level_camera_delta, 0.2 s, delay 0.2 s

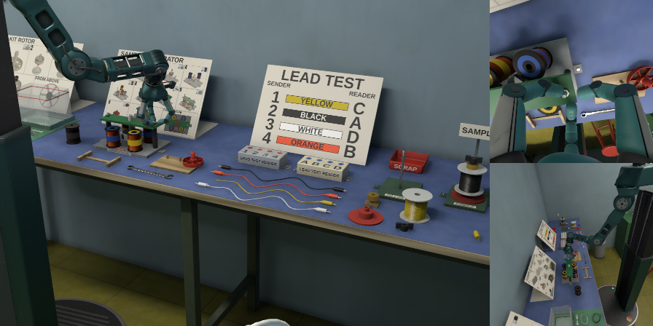R -306 690 1975, 0 100 0, 37 0 -93, 23, tips 0 -23 138, 16 9 136, -16 9 137. Base. Camera 791, 0 39 92, 100 0 0

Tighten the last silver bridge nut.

R491503525499500500497t500505498i499500499m500500500 B500500498
